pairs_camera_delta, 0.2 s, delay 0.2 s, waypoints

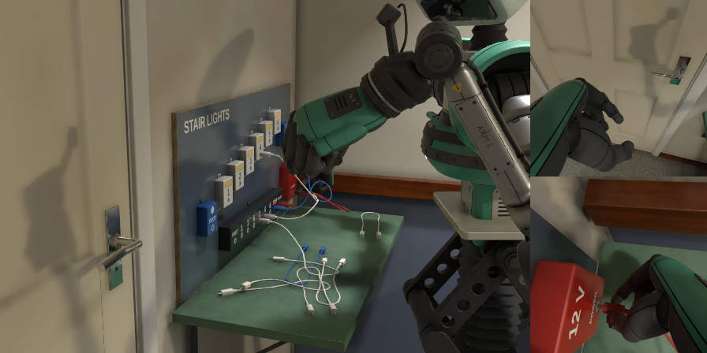R 116 46 2012, -69 72 4, 38 32 87, 2, tips 13 34 124, 16 57 125, 7 45 63, -10 43 55, -22 42 51. L 59 -14 809, -12 66 74, 98 -5 20, 14, tips 15 -26 124, 15 -67 125, 6 -43 74, -10 -41 66, -21 -39 60. Base. Camera 1389, 1 -97 -23

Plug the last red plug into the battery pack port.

R: position x=-4 y=-1 z=+1 rotation rx=+0.0 ry=+0.0 rz=+0.1 grip=-2 thumb thumb_x=+1 thumb_y=+14 thumb_z=-5 index index_x=+2 index_y=-13 index_z=-6 middle middle_x=+0 middle_y=+0 middle_z=+0 ring ring_x=+0 ring_y=+0 ring_z=+1 little little_x=+0 little_y=+0 little_z=+0 | L: position x=+0 y=+0 z=+0 rotation rx=+0.0 ry=+0.0 rz=-0.2 grip=+1 thumb thumb_x=+1 thumb_y=-1 thumb_z=+0 index index_x=+1 index_y=-1 index_z=+0 middle middle_x=+1 middle_y=+0 middle_z=+0 ring ring_x=+0 ring_y=+0 ring_z=+0 little little_x=+0 little_y=+0 little_z=-1 | base forward=+0 left=+0 turn_left=+0.0
